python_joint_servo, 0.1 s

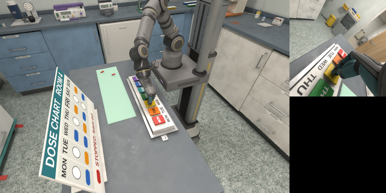R joints -6 26 42 101 18 34 -60, 350 374 50, 0 0 -100, 1 100 0, 0, tips 12 44 100, 17 33 102, 4 38 102. Torso joints 497. Base. Camera 523 845 536, -22 -71 -67, -95 32 -2
arm.servo_j([-0.108, 0.447, 0.741, 1.771, 0.307, 0.598, -1.053])
arm.gripper.move(0.000)
arm.move_thumb(0.012, 0.044, 0.100)
arm.move_index(0.017, 0.033, 0.102)
arm.move_middle(0.004, 0.038, 0.102)
torso.move(0.497)
base.move(0.000, 0.000, 0.000)

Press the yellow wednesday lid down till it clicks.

arm.servo_j([-0.109, 0.474, 0.737, 1.789, 0.303, 0.565, -1.069])
arm.move_thumb(0.016, 0.059, 0.092)
arm.move_index(0.016, 0.025, 0.095)
arm.move_middle(0.004, 0.033, 0.101)
